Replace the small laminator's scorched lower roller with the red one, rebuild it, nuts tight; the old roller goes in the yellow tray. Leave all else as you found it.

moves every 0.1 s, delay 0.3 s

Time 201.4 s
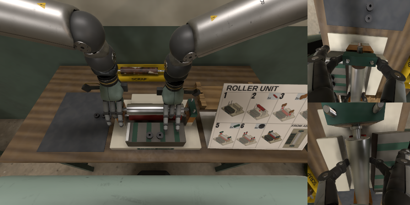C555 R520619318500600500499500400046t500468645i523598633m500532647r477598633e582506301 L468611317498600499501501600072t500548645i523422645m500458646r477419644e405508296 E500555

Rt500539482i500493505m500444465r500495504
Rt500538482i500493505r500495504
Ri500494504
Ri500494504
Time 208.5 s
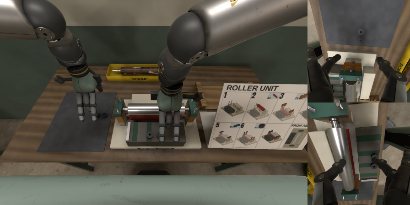C555 R514608302500600501499501400065t500458645i523602629m500540646r477602629e581498296 L444609325500600499501501600091t500555645i523397629m500447647r477397629e388511284 E500555

R496502486 L500530498e496527511
R498501492 L501521499e498522508
L502512499e498515505
L501506498e499510503
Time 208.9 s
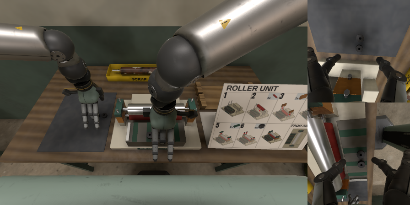C555 R509611291500600500499500400065t500458645i523602629m500540646r477602629e573498297 L441627325500600499501501600091t500555645i523397629m500447647r477397629e385522288 E500555

L501501499
hold
hold
hold
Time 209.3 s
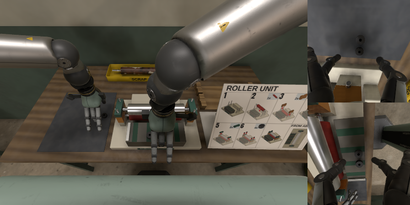C555 R509611290500600500499500400065t500458645i523602629m500540646r477602629e572498298 L441632325500600500501500600091t500555645i523397629m500447647r477397629e384529290 E500555

hold
hold
R501499500
hold
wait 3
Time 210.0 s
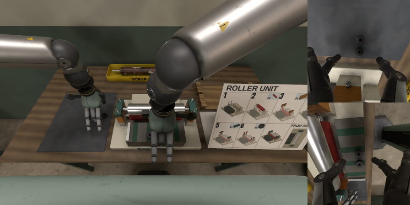C555 R509611290500600500499500400065t500458645i523602629m500540646r477602629e572498298 L441632325500600500501500600091t500555645i523397629m500447647r477397629e384529290 E500555

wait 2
R501510499t500503500m500496500 L501509499t500497500m500503500
R501519498t500507500m500493500 L501518500t500494500m500507500
R501521499t500510500m500490500 L500520500t500490500m500510500
R501518499t500512500m500489500 L500517500t500490500m500511500
R501514498t500512500m500488500 L501514499t500492500m500512500
R501511498t500512500m500488500 L501511498t500494500m500512500
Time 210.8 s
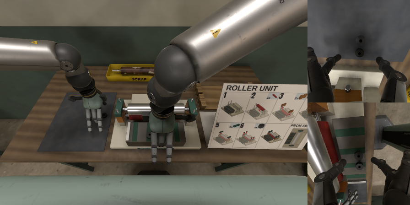C555 R509615290500600500499500400060t500460645i523602629m500537647r477602629e571501300 L441636325500600500501500600086t500553645i523397629m500449647r477397629e384531292 E500555

R501507498t500512500m500488500 L501506498t500495500m500512500e500508502
Rt500504499m500496499 Lt500494500m500512500e500506501
Rt500511497i500496503m500486495r500496503 Lt500492500m500512500
Rt500518493i500494505m500475489r500494505 Lt500490500m500512500
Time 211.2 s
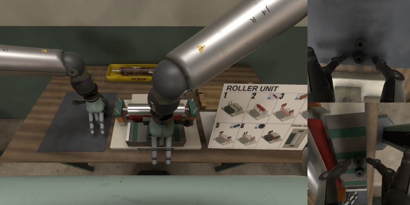C555 R509622290500600500499500400034t500473645i523602629m500524647r477602629e568505303 L441643325500600500501500600064t500544645i523397629m500462647r477397629e385535293 E500555

Rt500522491i500494505m500470486r500494505 Lt500488500m500513500
Ri500494505r500494505 L501500500t500488500m500512500
Ri500494505r500494505 Lt500487500m500507500
Ri500493505r500493505 Lt500487500m500508499
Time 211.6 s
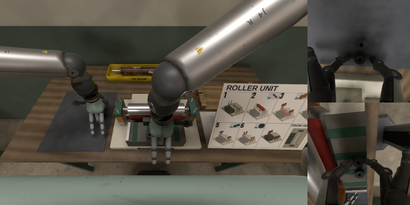C555 R509622290500600501499501400021t500479644i523599632m500517645r477599632e568505304 L441643325500600500501500600046t500536645i523397629m500473647r477397629e385536294 E500555

Ri500493504r500493504 Lt500494500m500507499
Ri500493504r500494504 Lt500494500
Ri500493504r500494504 Lt500492497i500501501m500516495r500502502
Ri500493504r500493504 Lt500485494i500504504m500527489r500506505
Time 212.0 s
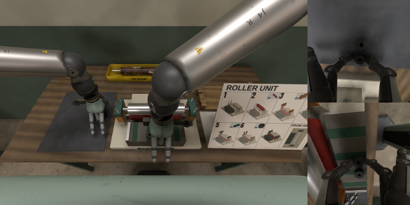C555 R509622290500600500499500400020t500479644i523593637m500517645r477593637e568506304 L441643325500600499501501600028t500523645i523397629m500478648r477397629e385536294 E500555

Ri500493504r500496502 Lt500480490i500506505m500534483
Lt500482492i500507506m500531486r500506505
Ri500497501r500498500 Li500506505r500506505
Lt500482492i500506505m500532485r500506505
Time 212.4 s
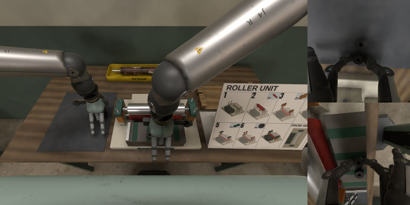C555 R509622290500600500499500400020t500480644i523584642m500517645r477585642e568506304 L441643326500600500501500600021t500519645i523398630m500480647r477399631e385536294 E500555

Ri500499500r500497501 Li500507505r500507505
Ri500499500r500497502
hold
Li500503502r500503502
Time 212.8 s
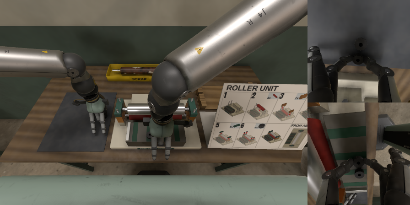C555 R509622290500600500499500400020t500480644i523579645m500517646r477581644e568506304 L441643325500600500501500600020t500518644i523406636m500481647r477406636e385536294 E500555

R501499500 L501499500
R501495500 L501495500
R501490499 L501489499
R502481499 L501478498
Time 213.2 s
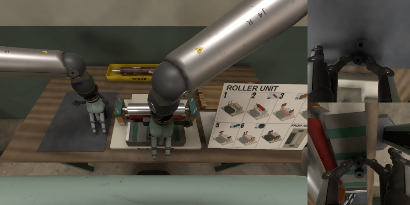C555 R509622290500600500499500400020t500480644i523578645m500517646r477578645e568506304 L441643325500600500501500600019t500518644i523411640m500481647r477411640e385536294 E500555

R503473500e512482486 L501468499
R505467503500501500500 L501458499
R510466507500503500500 L501452499
R516469514500505500500 L503448500500498500500e502473489
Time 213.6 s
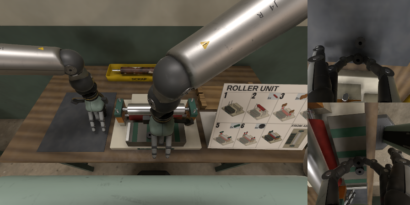C555 R509618290500600500499500400020t500480644i523578645m500517646r477578645e570503301 L441639325500600500501500600019t500518644i523413641m500481647r477413641e384534292 E500555

R522475520500507500500 L506449500499495500500e507465489
R528483526500509500500 L511453500499488500500e512466493
R533489531500511500500 L517458500500479501500e518466496
R535493534500512500500 L526467500500469501500e522472503
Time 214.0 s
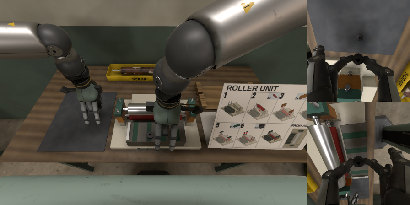C555 R513604294500600500495500400020t500480644i523578645m500517646r477578646e580495294 L441619326500600500500500600019t500518644i523413641m500481647r477413641e383524287 E500555

R536495535500512500500 L533476499500461500500e524482510
R536495535500511499500 L537483500500456500500e528481512
R532496531500510499500 L536489499500455500500e529484513
R527496526501509500500 L532493499500460500500e524492513
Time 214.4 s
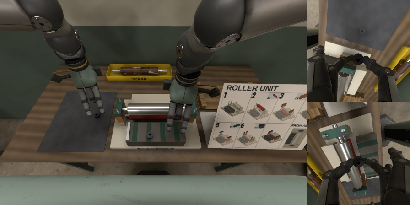C555 R526599307500600500480500402020t500480644i523578645m500517646r477578646e594496289 L448601326500600500470500596019t500518644i523413641m500481647r477413641e389510285 E500555

R520497519501507500500 L525496499500470499500e517499511
R513498512501505499500 L516497498500480499500
R506498506 L508498498501488500500
R502499502500501500500 L502499499501494500500
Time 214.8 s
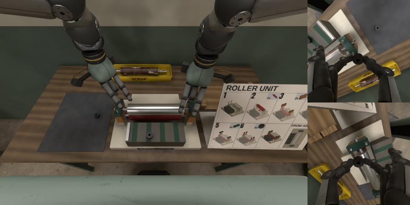C555 R540597321500600500465500406020t500480644i523578645m500517646r477578646e602499285 L463596325499600500419500559019t500518644i523413641m500481647r477413641e400504289 E500555

R500499500
hold
hold
hold
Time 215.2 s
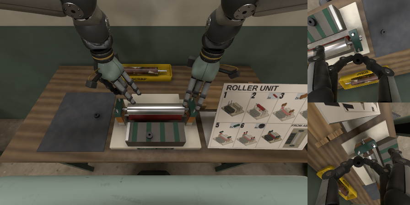C555 R544596325500600500460500408020t500480644i523578645m500517646r477578646e604499285 L468595325500600500408500540019t500518644i523413641m500481647r477413641e404503292 E500555

hold
R499499498
hold
R499499499
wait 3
